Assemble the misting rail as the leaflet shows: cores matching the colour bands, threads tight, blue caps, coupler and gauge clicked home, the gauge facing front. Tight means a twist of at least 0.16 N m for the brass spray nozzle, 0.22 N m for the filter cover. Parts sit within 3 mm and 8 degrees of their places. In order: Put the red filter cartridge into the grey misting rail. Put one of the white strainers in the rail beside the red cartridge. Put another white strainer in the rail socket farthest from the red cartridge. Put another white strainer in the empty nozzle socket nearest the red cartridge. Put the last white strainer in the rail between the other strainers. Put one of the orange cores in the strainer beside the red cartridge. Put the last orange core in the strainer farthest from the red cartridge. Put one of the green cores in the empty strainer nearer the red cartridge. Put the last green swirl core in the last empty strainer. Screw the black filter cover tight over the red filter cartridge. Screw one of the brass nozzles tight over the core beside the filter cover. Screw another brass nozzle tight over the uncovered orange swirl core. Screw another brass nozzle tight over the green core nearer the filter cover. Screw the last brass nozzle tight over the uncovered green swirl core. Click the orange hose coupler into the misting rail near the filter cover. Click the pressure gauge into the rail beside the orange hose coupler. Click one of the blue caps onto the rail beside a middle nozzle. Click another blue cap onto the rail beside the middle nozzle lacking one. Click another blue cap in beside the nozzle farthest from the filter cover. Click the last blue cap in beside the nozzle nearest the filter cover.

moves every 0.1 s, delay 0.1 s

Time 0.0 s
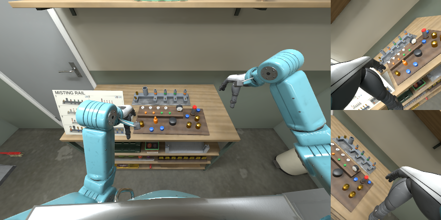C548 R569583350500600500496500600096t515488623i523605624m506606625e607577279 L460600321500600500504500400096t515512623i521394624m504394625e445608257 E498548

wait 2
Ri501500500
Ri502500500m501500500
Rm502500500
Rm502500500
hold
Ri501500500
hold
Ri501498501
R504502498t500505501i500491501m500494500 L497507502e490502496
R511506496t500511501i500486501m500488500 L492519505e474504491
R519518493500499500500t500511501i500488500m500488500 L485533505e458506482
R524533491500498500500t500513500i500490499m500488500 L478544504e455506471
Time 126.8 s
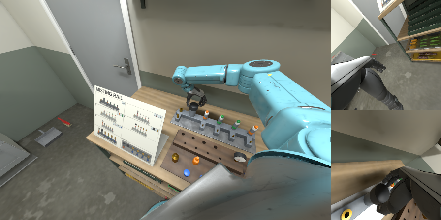C545 R542611376500600500600500503058t507510624i526583625m507584626e573543335 L399669205500600500550500413096t515512623i521394624m504394625e435573136 E470546

R492484481500476500500t503500500
R489491475500469500500t502501500
R488498472499465500500
R488502473499464500500t501500500e520496491
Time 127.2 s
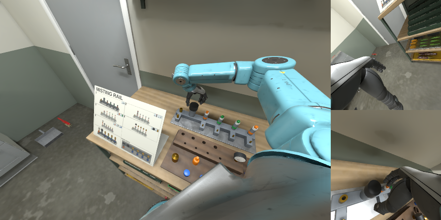C545 R539603369500600501594499534061t514509624i524585625m506585625e580540333 L399669205500600500550500413096t515512623i521394624m504394625e435573136 E470546

R489504475499464500500e518496491
R489504477500464501500e520498489
R490504478500464501500e522500487
R490504478500465500500
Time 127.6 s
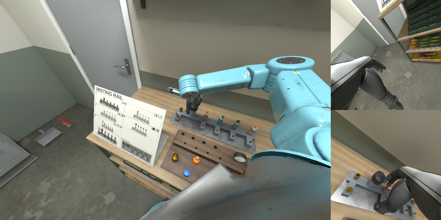C545 R534604358500600500563500577061t515509624i524585625m506585625e588539329 L399669205500600500550500413096t515512623i521394624m504394625e435573136 E470546

R491505479499465500500
R491506480499464500500
R492506480500464500500
R492505480500465501500
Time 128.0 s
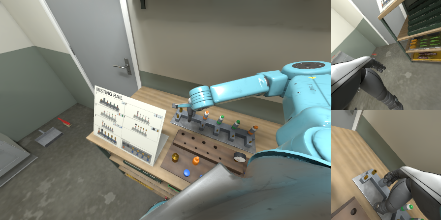C545 R530606349501600500516500599061t515509624i524585625m506585625e597540323 L399670205500600500550500413096t515512623i521394624m504394625e435573137 E470546

R491506481499465501500
R491506481499464500500
R492506481500464500500
R492506482500464501500
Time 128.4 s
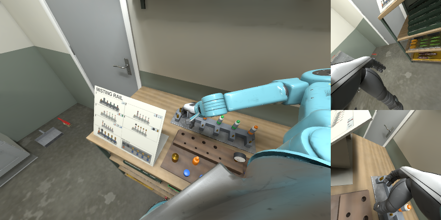C545 R526608341501600500464500593061t515509624i524585625m506585625e606541314 L399670205500600500550500413096t515512623i521394624m504394625e435573137 E470546

R492507482499464501500
R492507482499464500500
R491507481500465500500
R491507481500465501500
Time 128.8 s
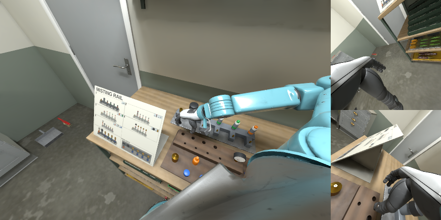C545 R523611332501600500422500563061t515509624i524585625m506585625e611541308 L399670205500600500550500413096t515512623i521394624m504394625e435573137 E470546

R491508480499464501500
R491509479500464500500
R490509478500464500500
R489510477500463500500e483499521
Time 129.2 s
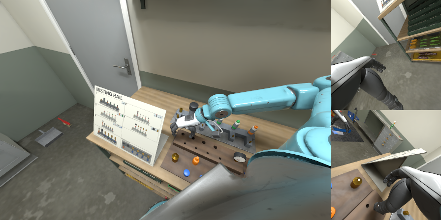C545 R519615324500600500401500516061t515509624i524585625m506585625e610542310 L399670205500600500550500413096t515512623i521394624m504394625e435573137 E470546

R488511476500463500500
R488512474500464500500
R489514473500468500500
R490514477500473500500
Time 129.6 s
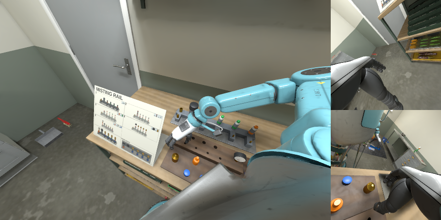C545 R515618315500600500405500470061t515509624i524585625m506585625e601542319 L399669205500600500550500413096t515512623i521394624m504394625e435573136 E470546

R493512485500483500500
R497509493500493500500
R500505498
hold
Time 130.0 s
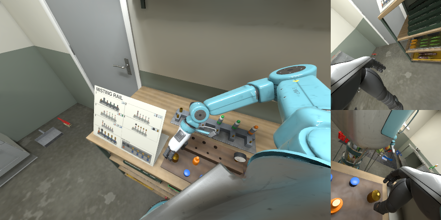C545 R511624307500600500420500441061t515509624i524585625m506585625e593544325 L399669205500600500550500413096t515512623i521394624m504394625e435573136 E470546

hold
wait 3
R500499500
hold
hold
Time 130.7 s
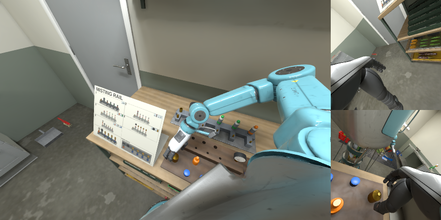C545 R511624307500600500419500441061t515509624i524585625m506585625e593544325 L399669205500600500550500413096t515512623i521394624m504394625e435573136 E470546

R499506500t500501500i500498500m500499500
R499513500t500505500i500494500m500495500
R499520500e491506505
R500522500t500505500i500494500m500495500e491506505
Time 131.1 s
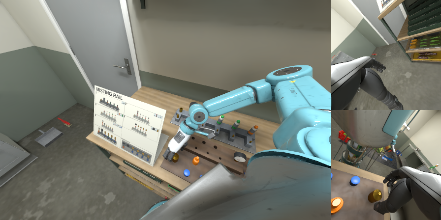C545 R511626307500600500419500441060t515509624i524584625m506584625e592545326 L399669205500600500550500413096t515512623i521394624m504394625e435573136 E470546

R500517501t500504500i500495500m500495500
R500510500t500504500m500495500
R500504500t500499500i500501500m501500500
Rt501507499i500497500m500497499
